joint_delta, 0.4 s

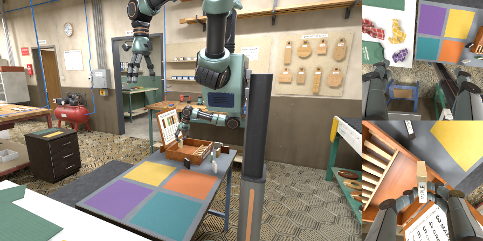R joints -11 15 116 11 -90 -31, 415 -302 960, 26 -4 -97, 77 61 18, 11, tips 0 -14 145, 12 13 147, -12 13 147. L joints 19 145 127 -33 78 -70, 314 327 1432, 0 0 -100, 0 -100 0, 126, tips 0 75 145, 12 -74 147, -12 -74 147. Torso joints 898. Base. Camera -113 1004 1458, 36 -90 -24, -93 -37 0

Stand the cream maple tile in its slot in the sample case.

R396622549595586409489t500515493i500488495m500488495 L499501500500499500500 B500500500
